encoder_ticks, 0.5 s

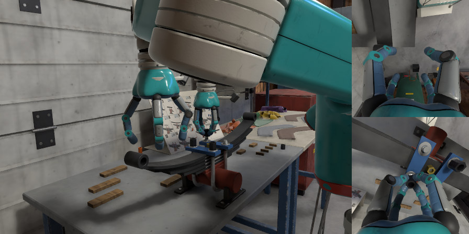R joints 91 21 -67 81 -90 95 -165, 450 8 186, -1 0 -100, 46 89 0, 15, tips 0 -13 123, 16 0 123, 0 15 123, -12 0 123. L joints 70 89 -49 118 -74 99 -93, 375 367 258, -1 -1 -100, -78 -63 1, 77, tips 0 45 123, 45 0 123, 0 -45 123, -45 0 123. Torso joints 430. Base. Camera 77 765 381, 54 -83 -17, -84 -54 -3
3086,2289,1281,2967,1027,3134,167,15,0,-13,123,16,0,123,0,15,123,-12,0,123,2846,3058,1490,3389,1211,3170,990,77,0,45,123,45,0,123,0,-45,123,-45,0,123,430,0,0,2048

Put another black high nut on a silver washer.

3082,2285,1277,2960,1023,3129,163,1,1,-3,118,1,0,115,4,1,116,-2,-1,118,2846,3058,1490,3389,1211,3170,990,77,0,45,123,45,0,123,0,-45,123,-45,0,123,430,0,0,2048
